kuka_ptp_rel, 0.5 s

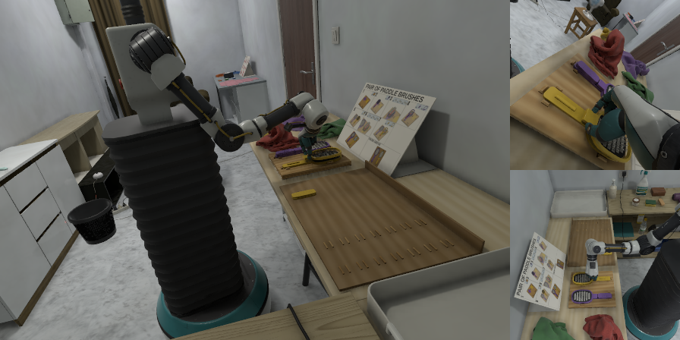R joints 25 4 81 40 -94 -78, 503 -156 58, 8 -1 -100, 14 99 0, 12, tips 16 29 124, 16 66 125, 6 45 62, -10 43 56, -22 42 51. Torso joints 413. Base. Camera -29 -1102 525, 27 86 -42, 92 -36 -14

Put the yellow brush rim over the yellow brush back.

PTP_REL {A1 -0.02, A2 -0.13, A3 -0.97, A4 -0.17, A5 0.78, A6 -0.61}
GRIP(0.0)
